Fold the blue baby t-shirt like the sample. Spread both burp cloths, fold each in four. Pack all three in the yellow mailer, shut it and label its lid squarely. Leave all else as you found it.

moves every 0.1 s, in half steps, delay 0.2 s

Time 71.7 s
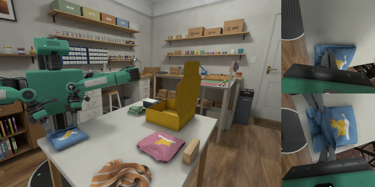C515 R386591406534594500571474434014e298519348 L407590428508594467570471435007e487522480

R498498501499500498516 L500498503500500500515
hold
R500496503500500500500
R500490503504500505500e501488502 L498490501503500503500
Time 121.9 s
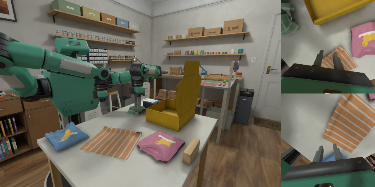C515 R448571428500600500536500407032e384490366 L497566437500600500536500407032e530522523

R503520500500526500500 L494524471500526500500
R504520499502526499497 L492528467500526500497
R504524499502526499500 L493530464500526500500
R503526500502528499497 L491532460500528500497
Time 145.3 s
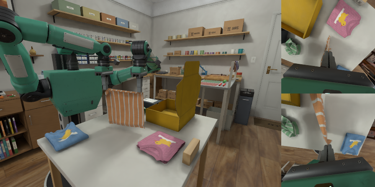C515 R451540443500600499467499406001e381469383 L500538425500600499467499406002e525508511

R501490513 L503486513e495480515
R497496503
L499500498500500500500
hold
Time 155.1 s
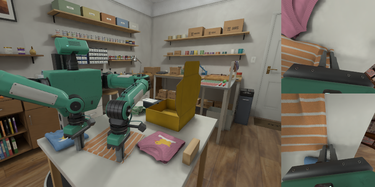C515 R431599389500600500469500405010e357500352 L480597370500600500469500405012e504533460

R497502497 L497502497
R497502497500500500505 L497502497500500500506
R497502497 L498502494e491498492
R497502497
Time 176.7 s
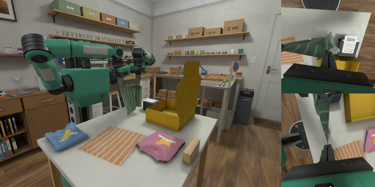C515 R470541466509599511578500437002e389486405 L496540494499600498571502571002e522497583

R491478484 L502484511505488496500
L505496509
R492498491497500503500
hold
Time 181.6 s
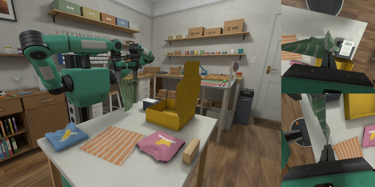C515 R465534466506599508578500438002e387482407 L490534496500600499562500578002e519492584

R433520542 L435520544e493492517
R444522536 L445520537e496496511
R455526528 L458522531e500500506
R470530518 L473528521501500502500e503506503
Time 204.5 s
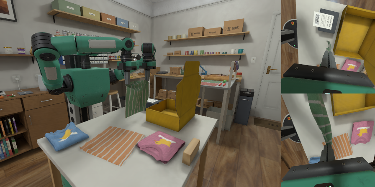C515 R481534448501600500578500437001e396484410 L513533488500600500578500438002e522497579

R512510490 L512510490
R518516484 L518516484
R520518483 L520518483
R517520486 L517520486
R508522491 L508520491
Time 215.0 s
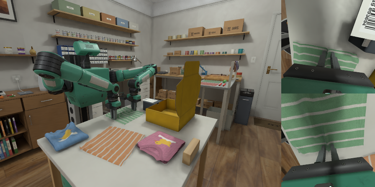C515 R454599468500600500578500437017e402504402 L488597507500600500578500438016e530522587

hold
hold
hold
R499502498500500500497 L498502501500500500497
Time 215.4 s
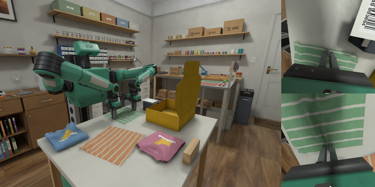C515 R454599468500600500578500437011e402504402 L488597507500600500578500438011e530522587

hold
hold
hold
R497502500500500500495 L498502501500500500495
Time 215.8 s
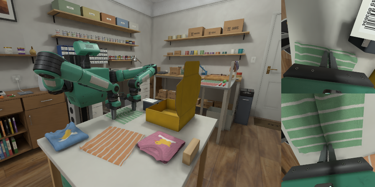C515 R454599468500600500578500437006e402504402 L488597507500600499578499438006e530522587

hold
hold
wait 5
R497480500 L497480503
R496458501 L494458502
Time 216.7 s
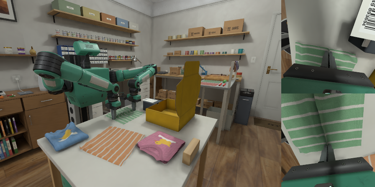C515 R454599468500600500578500437002e402504402 L488597507500600499578499437002e530522588

R495436504e480466504 L493438504
R494426505e477460507 L493426504
R494422505 L493422504
R493426504 L491426505
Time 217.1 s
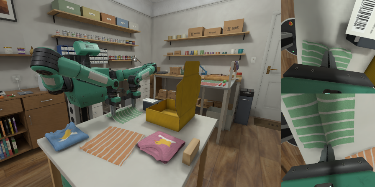C515 R454589468500600500578500437002e399500402 L488588508500600499578499437002e529518589

R491434505 L491432505e488466508
R488442508 L488442508
R481454514 L478454517
R472462522 L468462525
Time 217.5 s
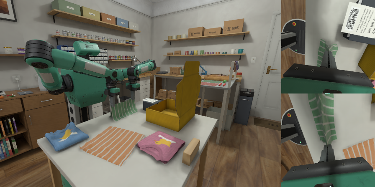C515 R453575469500600500578500437002e393492403 L486573509500600499578499437002e527511592

R461468531 L458468531
R455472537e486474512 L452472536
R460480530e489478512 L457478532
R470486523 L468486525
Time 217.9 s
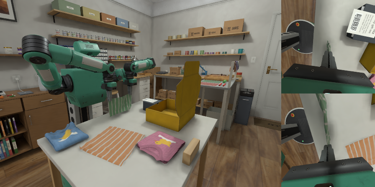C515 R448567473500600500578500437002e390488404 L480566513500600499578499437002e525507595

R484494512 L484492512
R493498504 L493498504
hold
hold
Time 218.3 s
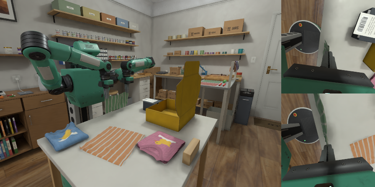C515 R441564478500600500578500437002e388484406 L474563519500600499578499438002e524505597

hold
hold
hold
hold
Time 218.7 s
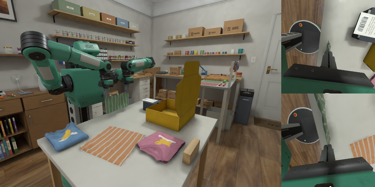C515 R441564478500600500578500437002e388484406 L474563519500600499578499437002e524505597

hold
hold
hold
hold
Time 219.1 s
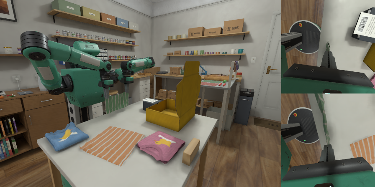C515 R441564478500600500578500437002e388484406 L474563519500600499578499437002e524505597

hold
hold
hold
hold
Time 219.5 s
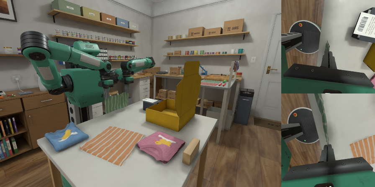C515 R441564478500600500578500437002e388484406 L474563519500600499578499437002e524505597

hold
hold
hold
hold
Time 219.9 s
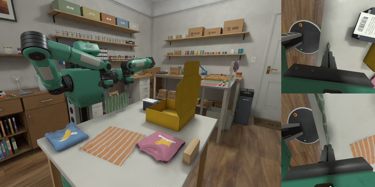C515 R441564478500600500578500437002e388484406 L474563519500600499578499437002e524505597

hold
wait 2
R497508497 L497508497
R495518494 L496516495
R496524493 L496524493e503502485
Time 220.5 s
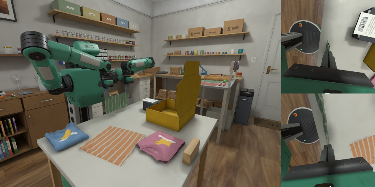C515 R441564478500600500578500437002e388484406 L474563519500600499578499437002e524505597

R501526492 L498526491501500502500
R508528488505500506500 L508528488505500506500
R518530481510500512500 L520530483510500512500
R532532472513500515500 L532532472513500515500
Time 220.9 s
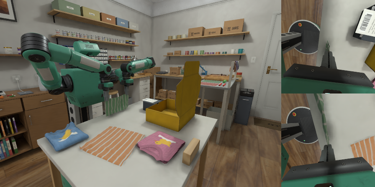C515 R441569476500600500578500437002e389486405 L474568517500600500578500437002e524505594

R539534469513500515500 L538534467513500515500
R541536467513500518500e527550485 L538536467513500518500
R538538467514500519500e531554489 L539540469514500519500
R539540469517500520500e531558489 L539542469517500520500
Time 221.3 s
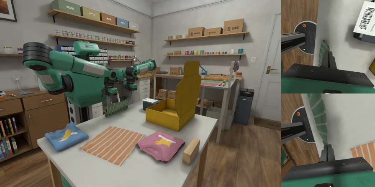C515 R448576471490599509577513438002e393496401 L480575512490599509577514438002e527512589

R538542467517500520500e532556494 L539540469517500520500
R536536469513500515500 L536536469512500516500
R535532473510500512500 L533534474508500512500
R530530477506500510500 L529532475508500509500e504520465
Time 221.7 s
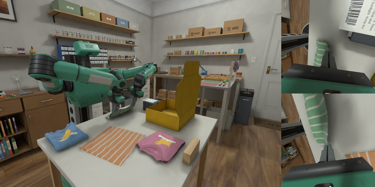C515 R455584465477595519574530440002e399507399 L488583506476595519574530440002e530519581

R527530476506500510500 L527528476508500509500
R523524480508500509500 L524524479508500509500
R518518484508500509500 L518518484508498509500
R509508492505500506500 L508508493
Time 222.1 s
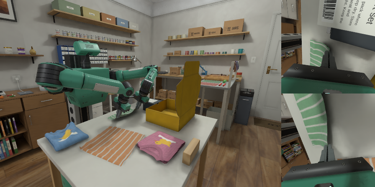C515 R463592458467591526571542443002e404515399 L496591499467590527570543443002e531524574

L502502499501500502500
hold
hold
R498498501500500500516 L498498501500500500516
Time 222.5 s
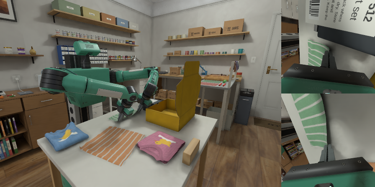C515 R466595456462588530568548445002e407519399 L498594497462588530569548445002e531527571

hold
hold
hold
hold
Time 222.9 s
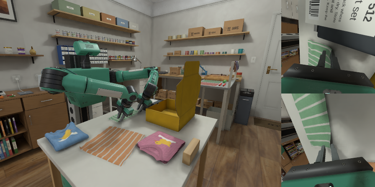C515 R466595456462588530568548445018e407519399 L498594497462588530569548445018e531527571

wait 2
R503486497 L502486496
R509470492 L506470492
R514460488 L512458490
R512456487500500500503 L512456490500500500503
R509464492494510500500 L505464493500490494500e496478498
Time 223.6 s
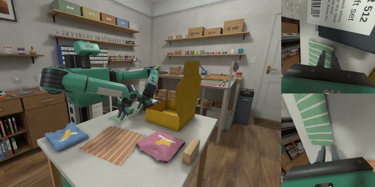C515 R467592456462588530569548445018e407518400 L499591496462588530569548445018e531526571

R504478499490524501505 L497478500499476487505e496476514
R500486503487532501500 L490488504497468484500e498480525
R501488504486532502508 L484490506497466484503e498482528
R502490506484532500500 L478492508497464484500
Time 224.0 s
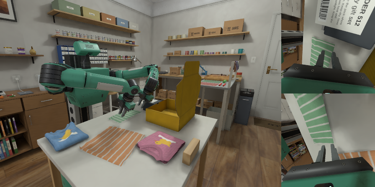C515 R469585454464588530566547441018e406514400 L501584495463589528572546449023e530521572

R502492509484534500503e498472510 L474492509497464484503
R504490510486534499500e499470511 L471492509497466484500
R505492512487534501500 L467492510498466483500
R506492513486534502500 L464494510498466483500
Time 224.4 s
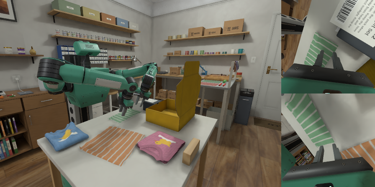C515 R470583455471592528546539420029e405508401 L497583496469594516589534471029e529517579

R506494513486532502505 L464494510497466484505
R506494516484532500500 L462494512497466484500
R506494516486534499503 L461496510497464484503e490470501
R507494515486534499500 L461496507497466484500
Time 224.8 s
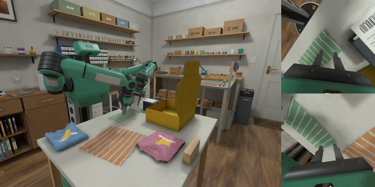C515 R472582458476594524524530408034e405503404 L490581498478597507597522494034e528512582

R507496515487532501500 L463496506498466483500
R507496518486532502500 L464496505498466483500
R507496518486532502505 L464496502497466484505
R509496519484534500500e516468534 L467496499497466484500
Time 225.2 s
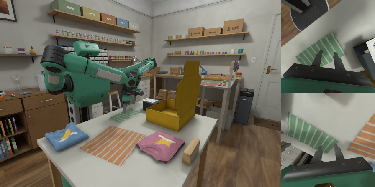C515 R474581461481596520500520402037e407497409 L482581500490599501598510519037e526506582

R509498519486534499500e519470537 L470498497497464484500
R508500522489530499500 L473502494498466489500
R510506523492528499500 L473506487496470493500
R512514529493528498500 L470510481495474497500e489484457
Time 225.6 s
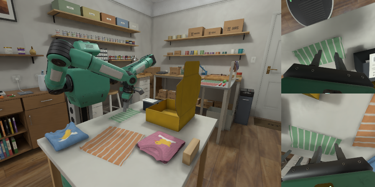C515 R476581465484598513476509403042e410490415 L476581500502600497590500544042e523498576

R512520532493526498500 L469516477495474497500e489488451
R513522536493526498500 L469520477495474497500e488492447
R512524535493526498500 L469522477496474498500e488496447
R509522529493526498500 L473520478496474498500
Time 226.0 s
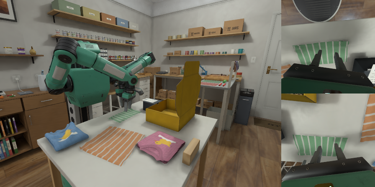C515 R478584471487599511457504410042e414487422 L470583496507600495579498561042e520494566

R507518523496526498500 L479516481495472497500
R505510515496518498500 L485508489495480497500
R500502506499508498500
hold
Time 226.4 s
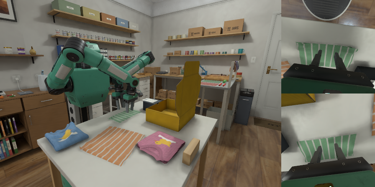C515 R481589477489599508440500420042e419486429 L465588492510599493565499576042e517493556

R498498501
hold
hold
R498512501 L500512500
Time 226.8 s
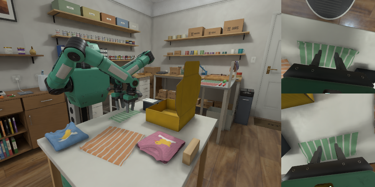C515 R481589478490599508437500422042e420486430 L464588491511599492562500578042e516493555

R500526503 L499526498
R500532503 L500530497
R501528502 L502526499
L500514500
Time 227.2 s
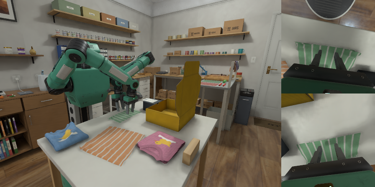C515 R481593478490599508438500422042e421487430 L464592491510599492562500578042e517495553

R498504501 L496504501
hold
hold
R497502500 L500504500
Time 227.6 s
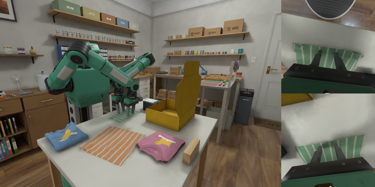C515 R482596479490599508438500422042e423489431 L465595491511599492562500578042e518497552

R497508500 L500508500
R497510500 L500510500
R498508501 L497508500
R498504501
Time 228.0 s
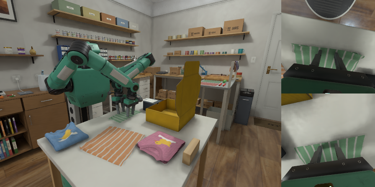C515 R482597479490599508438500422042e423490431 L465596491511599492562500578042e518497551

hold
hold
R499500498 L498502501
R499502498
hold
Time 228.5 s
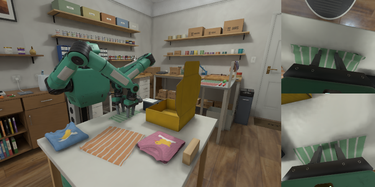C515 R482598479490599508438500422042e424490431 L465597491511599492562500578042e518498550

hold
R498502501 L497504500
hold
L498506501
R497504500
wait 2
R498504501498500501493 L498506501500500500493
hold
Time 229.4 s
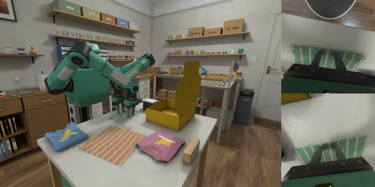C515 R482599479490599508438500422042e424491431 L465597491511599492562500578042e518498550

hold
hold
R497502500500500500494 L500506500501500502494
hold
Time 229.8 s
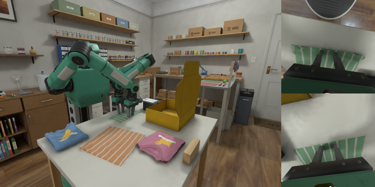C515 R482599479490599508437500422035e424491431 L465597491510599492562500578035e518498551

hold
hold
R497502500501500502494 L498504501500500497493
hold
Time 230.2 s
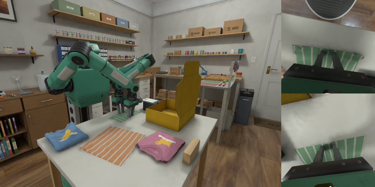C515 R482599479490599508437500422029e424490431 L465597491510599492562500578030e518499551

L497504500500500500500
hold
R497502500500500500494 L498504501500500500494
hold
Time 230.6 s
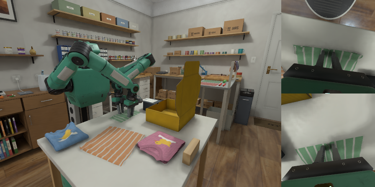C515 R482599479490599508437500422023e424491431 L465597491510599492562500578023e518498550

hold
hold
R497502500498500501493 L498504501500500500494
hold
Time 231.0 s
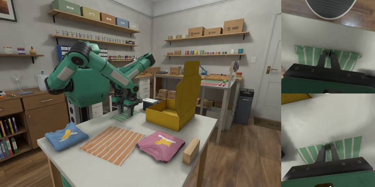C515 R482599479490599508437500422017e424491431 L465597491510599492562500578017e518499551

R497502500500500500500
hold
R497502500500500500497 L498504501500500500496
R497502500500500500504
